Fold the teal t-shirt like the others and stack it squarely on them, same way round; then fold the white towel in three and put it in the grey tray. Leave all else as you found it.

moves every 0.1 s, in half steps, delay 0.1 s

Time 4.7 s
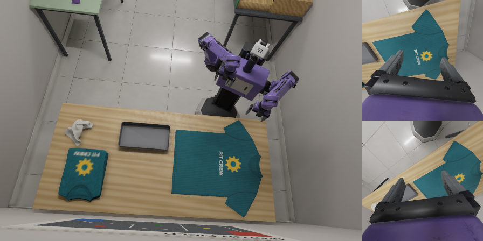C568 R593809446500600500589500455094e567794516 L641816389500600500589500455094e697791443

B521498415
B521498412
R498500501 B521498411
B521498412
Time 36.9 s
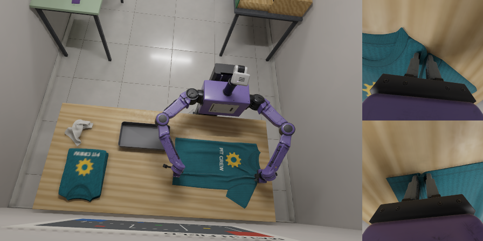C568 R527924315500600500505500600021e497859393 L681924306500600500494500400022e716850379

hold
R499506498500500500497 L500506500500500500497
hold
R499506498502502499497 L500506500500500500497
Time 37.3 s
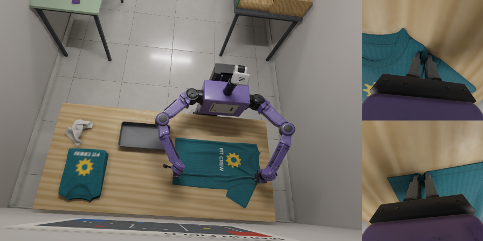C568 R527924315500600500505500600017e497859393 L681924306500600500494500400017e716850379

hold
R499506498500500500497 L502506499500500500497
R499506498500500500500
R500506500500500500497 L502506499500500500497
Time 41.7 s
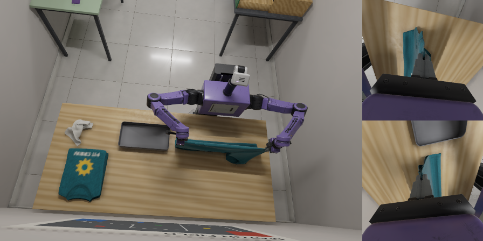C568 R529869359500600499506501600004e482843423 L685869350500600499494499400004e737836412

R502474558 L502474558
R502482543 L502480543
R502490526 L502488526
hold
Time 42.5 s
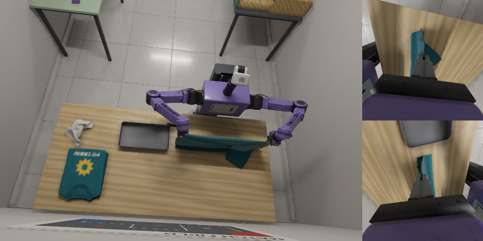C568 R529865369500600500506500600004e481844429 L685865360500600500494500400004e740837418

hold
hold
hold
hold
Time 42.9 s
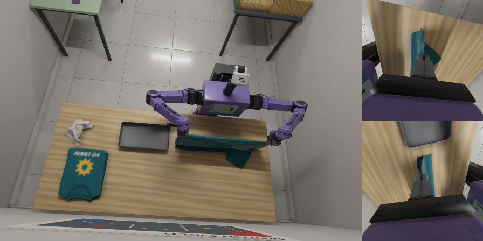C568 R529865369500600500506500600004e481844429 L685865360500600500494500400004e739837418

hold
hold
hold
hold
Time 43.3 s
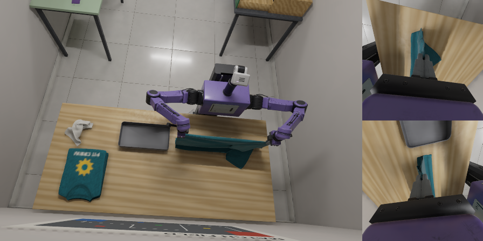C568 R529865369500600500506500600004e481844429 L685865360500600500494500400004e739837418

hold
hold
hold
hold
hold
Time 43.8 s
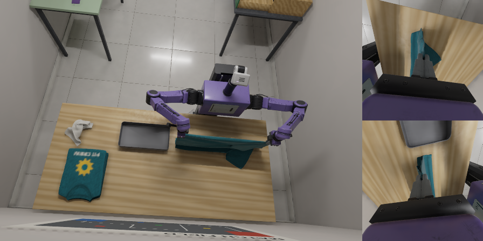C568 R529865369500600500506500600004e481844429 L685865360500600500494500400004e739837418

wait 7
R499504496 L499504496
R499510488 L500510490
R497520480 L500520480
R498528470 L499528471
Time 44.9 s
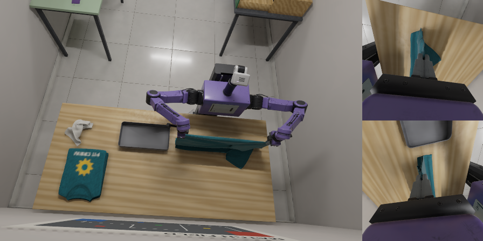C568 R529866368500600500506500600004e481844428 L685866359500600500494500400004e739837418

R497538462 L499538461
R498542457 L497544455
R497546452 L497548452
R496548451 L499548451
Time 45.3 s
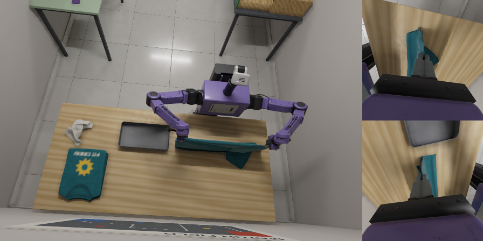C568 R529871363500600500506500600004e481845426 L685871354500600501494501400004e739837415

R497550452 L499548451
R497550452e504514475 L497550452
R497550452e506514471 L497550452e490508470
R497552452 L497552452e491512467
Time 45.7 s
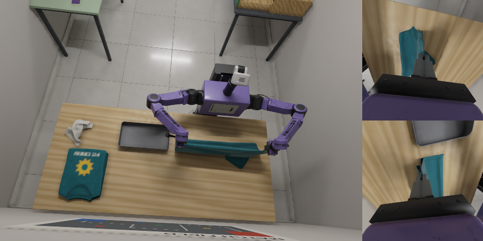C568 R528879355500600500506500600004e482845422 L685879346500600501494501400004e737837411

R497552452 L499552451
R497552452 L497552452
R497550452 L497552452
R497550452 L497550452
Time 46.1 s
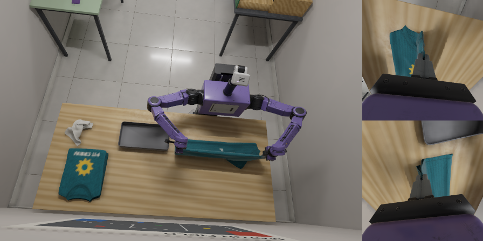C568 R528886349500600500506500600004e483847418 L684886340500600501494501400004e735839406

R497550452 L497550452
R497550452 L497550452
R497550452 L497552452
R497550452 L497550452
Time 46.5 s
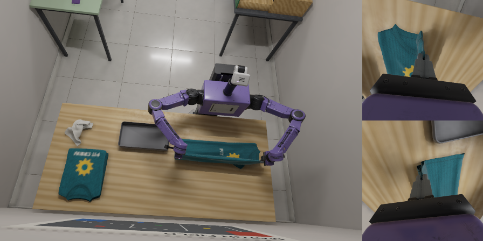C568 R528895340500600501506499600004e485848413 L684895331500600501494501400004e732839400

R497550452 L497550452
R497550452e517518465 L499550451
R497550452e518518464 L499552451
R497552452e518524464 L497552452
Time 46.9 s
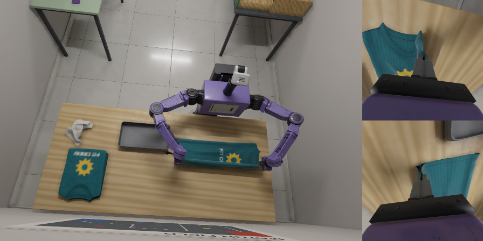C568 R527903333500600501506499600004e487850408 L683903324500600501494501400004e729840395

R496552451e520518466 L497552452
R499552451e521520465 L497550452
R496550451 L499550451
R498548450 L498548450
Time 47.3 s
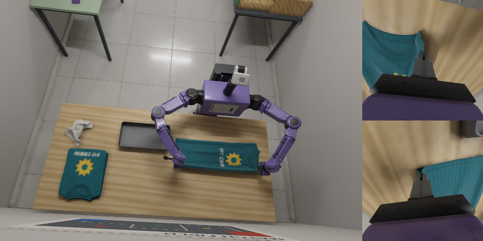C568 R527911326500600500506500600004e490853402 L683911317500600501494501400004e725843389

R497544448 L498546450
R498542447 L497542448e466526463
R497536448 L497536448
R497530452 L499530451
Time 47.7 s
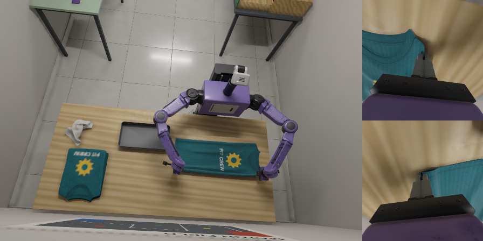C568 R526918318500600501506499600004e495855396 L682918309500600500494500400004e720846383

R498522460 L498522460
R499516468 L499516468
hold
R500504490 L500504490
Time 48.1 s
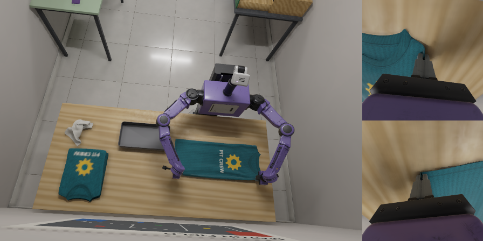C568 R526922311500600500506500600004e499857391 L682921302500600500494500400004e715849378

hold
hold
hold
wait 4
R500500500500500500540 L500502500500500500540
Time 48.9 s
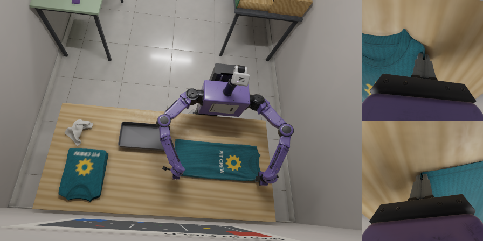C568 R526922311500600500506500600004e500858390 L682922302500600500494500400004e714849377

R500500500500500500540 L500502500500500500540
R500500500500500500540 L500500500500500500535
R498500501500500500514
hold
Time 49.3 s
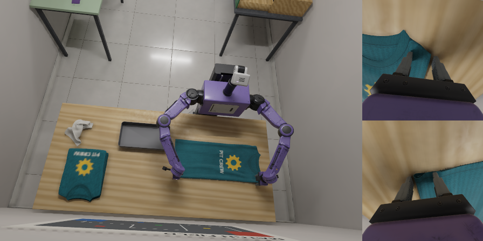C568 R526922311500600500506500600056e500858390 L682922302500600500494500400056e714849377

hold
R500500500 L500500500
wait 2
R500484500 L500484500
R500468500 L500468503
R503446500500498500500 L496446505500498500500
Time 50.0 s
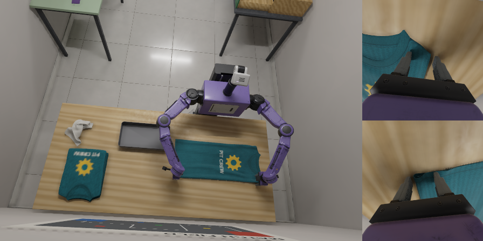C568 R526921311500600500506500600056e500858390 L682921302500600500494500400056e714849377

R506436501500494500500 L494436509500494500500
R516436501500482500500 L486436518500482500500
R526444498500470500500e508486494 L474444526500470500500e508470514
R543452498500460500500 L459454539500460500500e511472515
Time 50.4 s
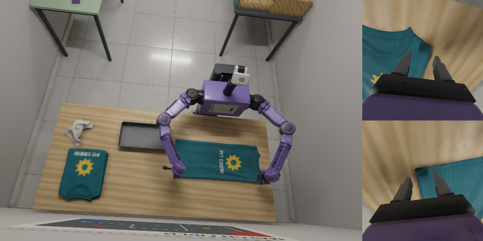C568 R527912311500600500501500600056e500854390 L681912303500600500499500400056e714845379

R556458496500454500500 L447460549500454500500
R572464497500452500500 L430464561500452500500
R584468496500452500500 L419468569501452502500
R592472497500452500500e537494473 L409472576503452500500
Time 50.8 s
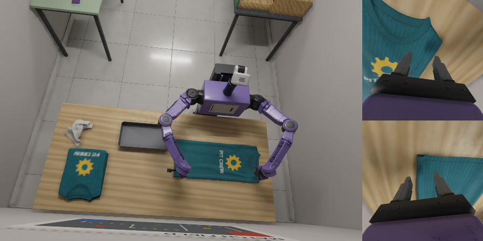C568 R536906310500600500477500597056e503852388 L672906311500600499523499403056e716840382

R598476495500452500500e545496467 L403476581503452500500
R601482496500452500500e546500469 L400482583503452500500
R602486495500452500500e552498467 L399486586500454500500
R599490497500454500500e552498469 L403490584501454502500
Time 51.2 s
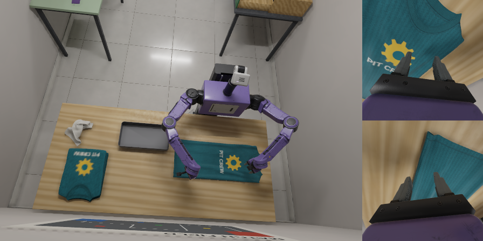C568 R551902309500600500453500588056e509851383 L658902323500600500547500412056e714833384

R596492496500454500500e553502471 L407492580501454502500
R592496497500452500500 L413496574503452500500
R588500498500452500500 L417500570501452502500
R585504497499452498500 L418504567500452500500
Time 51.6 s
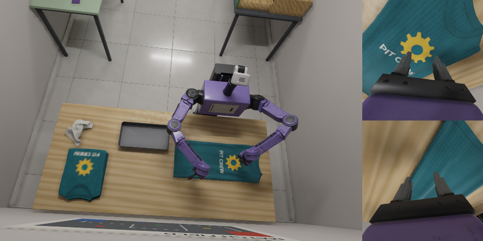C568 R565901309500600500432499574056e518851378 L644901335500600500567500426056e710826384

R582506497499452498500 L421508568500452500500e452464495
R583510499499452498500 L421512568500452500500
R583514499500452500500e557518480 L422514567501452502500
R583518499500452500500e560522481 L422518567501452502500
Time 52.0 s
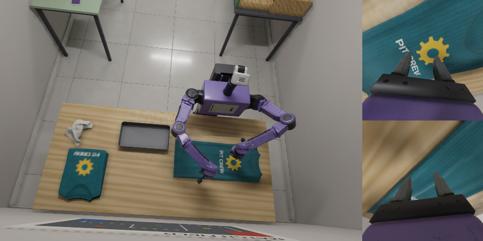C568 R578902308500600500416500554056e526852375 L631902345501600499584499446056e702820384

R583520499500452500500e564522483 L422520567501452502500
R583526499498454501500e564524486 L422524567501452502500
R583528499499454498500 L424528565500454500500
R578528498499456498500 L429530559500456500500
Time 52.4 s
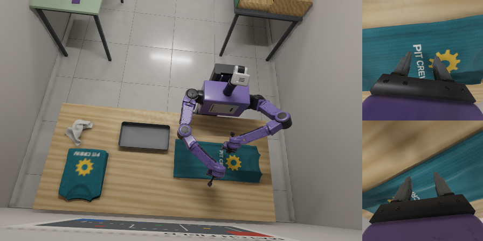C568 R591905308500600501405499531056e536855372 L619905356500600500595500470056e691815383

R570530498499460498500 L436530554501462502500
R556524499497468500500 L449526545501468502500
R543520501497476500500 L462520533501476502500
R527512500 L478512521
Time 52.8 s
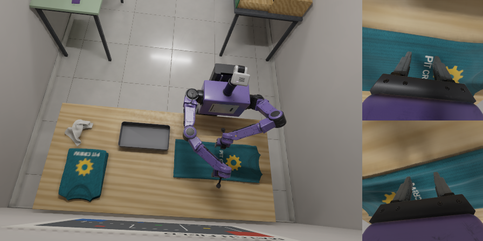C568 R601909307500600500401500512056e545858370 L610909363501600500599500488056e679811384

R513506501500492500500
hold
L498500501
R500500500500500500500
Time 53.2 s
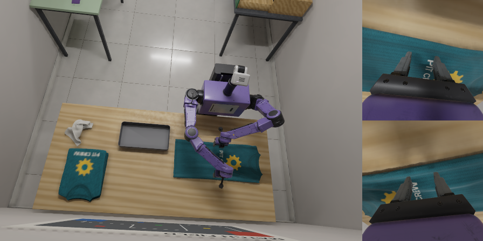C568 R604911307500600500400500505056e548859370 L608911366500600500600500494056e676810384

hold
hold
hold
L499500498
Le502504496
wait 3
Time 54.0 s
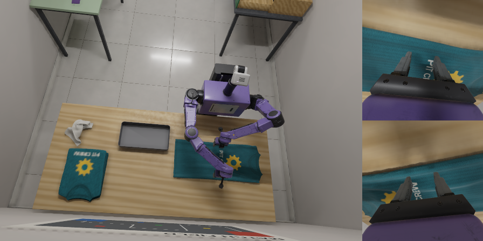C568 R604911307500600500400500506056e548859370 L607911366500600500600500494056e676811384

R500506500500500500506 L500504503500500500506
R500512500 L500512503
R500522500 L499522506
R500532500 L500532507
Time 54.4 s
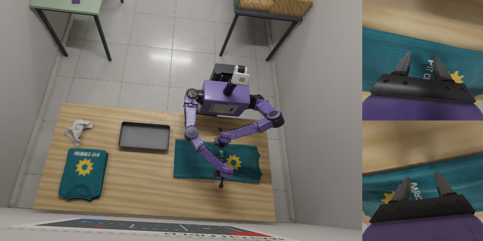C568 R604911307500600500400500506062e548859370 L607911366500600500600500494056e676811383

R500542500e498524501 L500542510
R501548502e497528502 L501548512
R501548502e501530502 L501548512
R501544502 L500544510e482512486
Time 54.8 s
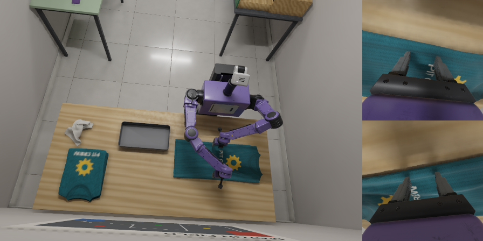C568 R604917307500600500400500506062e548862370 L607917367500600501600500494062e674813382

R500536500 L501534509e483508487
R498528501 L500528507e490512493
R500516500 L501516504e495506496
Le496504498
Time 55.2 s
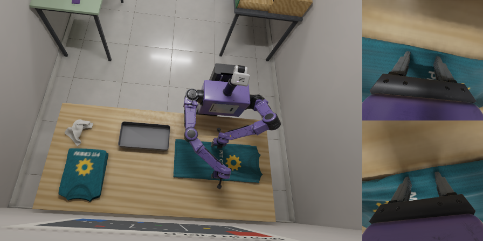C568 R604923307500600500400500506062e548866370 L607923368500600501600500494062e671814380

R500506500
L501506502500500500500
hold
hold
